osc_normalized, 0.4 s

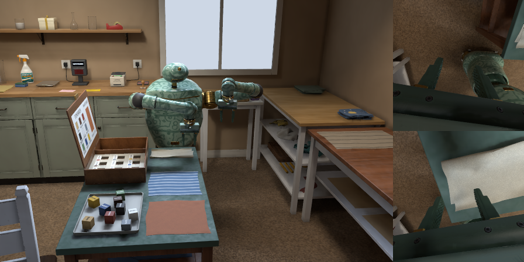R 491 73 71, 0 -2 -100, 0 -100 2, 55. L 433 305 191, -1 0 -100, -17 -99 0, 56. Base. Camera 2429 -72 834, -94 9 -33, 9 100 1

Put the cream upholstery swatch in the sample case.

[0.001, -0.002, -0.116, 0.000, 0.000, 0.000, -0.01, 0.000, 0.000, 0.000, 0.000, 0.000, 0.000, -0.01, 0.000, 0.000, 0.000]
